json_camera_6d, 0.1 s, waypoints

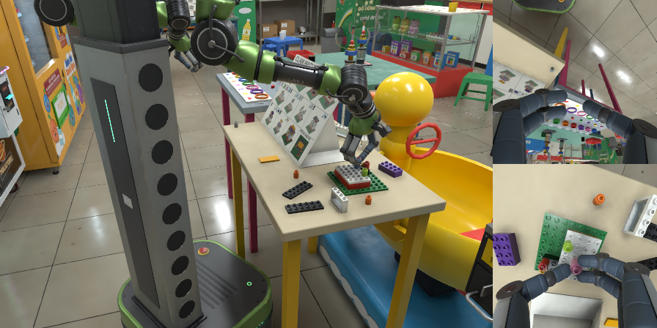R 311 -6 1010, -1 90 43, -83 23 -50, 6, tips 0 -13 130, 12 12 131, -12 9 130. L -197 -349 1330, 30 64 70, -72 -33 61, 20, tips 0 19 130, 12 -18 131, -12 -18 131. Base. Camera 542, -3 -89 -46
{"right": {"position": [0.311, -0.006, 1.010], "rotation": [0.554, 0.364, -0.748, -0.832, 0.229, -0.505], "gripper": 0.006, "thumb": [0.000, -0.013, 0.130], "index": [0.012, 0.012, 0.131], "middle": [-0.012, 0.009, 0.130]}, "left": {"position": [-0.197, -0.349, 1.330], "rotation": [-0.626, 0.690, -0.363, -0.720, -0.331, 0.610], "gripper": 0.020, "thumb": [0.000, 0.019, 0.130], "index": [0.012, -0.018, 0.131], "middle": [-0.012, -0.018, 0.131]}, "base": [0.000, 0.000, 0.000]}

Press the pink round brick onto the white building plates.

{"right": {"position": [0.313, 0.005, 1.016], "rotation": [0.564, 0.361, -0.743, -0.826, 0.231, -0.515], "gripper": 0.000, "thumb": [0.000, -0.011, 0.129], "index": [0.012, 0.008, 0.129], "middle": [-0.012, 0.008, 0.129]}, "left": {"position": [-0.197, -0.349, 1.330], "rotation": [-0.631, 0.686, -0.363, -0.717, -0.337, 0.610], "gripper": 0.020, "thumb": [0.000, 0.019, 0.130], "index": [0.012, -0.019, 0.131], "middle": [-0.012, -0.018, 0.130]}, "base": [0.000, 0.000, 0.000]}
